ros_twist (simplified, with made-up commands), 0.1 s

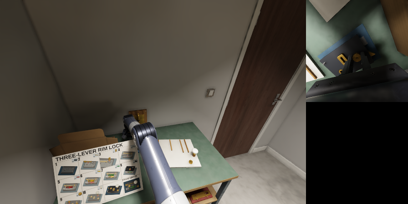R 705 85 58, -2 0 -100, 34 94 -1, 25. Base. Camera 29 126 776, 84 -27 -47, -31 -95 0

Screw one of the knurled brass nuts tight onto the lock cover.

twist: {linear: {x: 0.000, y: 0.000, z: 0.000}, angular: {x: -0.02, y: 0.01, z: -1.83}}
gripper: {position: 0.013}
cmd_vel: {linear: {x: 0.000, y: 0.000}, angular: {z: 0.00}}
